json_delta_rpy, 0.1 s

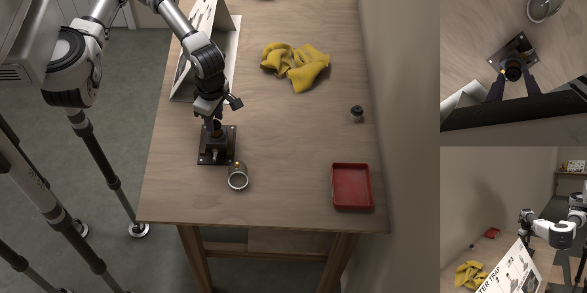R 541 74 914, -1 -1 -100, -44 -90 1, 39. Base. Camera 640 -677 1880, -7 57 -82, 100 3 -7

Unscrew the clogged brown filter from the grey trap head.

{"arm": {"grip": 0.13}}
